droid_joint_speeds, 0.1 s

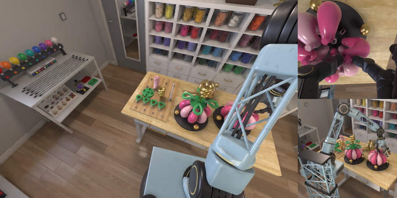R joints 4 33 -40 108 24 45 45, 565 -382 196, -1 -8 -100, -18 -98 8, 17, tips 0 -20 175, 30 95 177, 0 20 176, -30 101 175. Torso joints 635. Base. Camera 13 220 848, 59 14 -79, 22 -97 0

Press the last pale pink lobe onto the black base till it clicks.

[-0.06, -0.07, -0.05, -0.03, -0.06, 0.09, 0.06, 0.86, 0.000, -0.011, 0.000, 0.000, 0.060, -0.030, 0.000, 0.004, 0.009, 0.000, 0.070, -0.048, 0.000, 0.000, 0.000, 0.00]
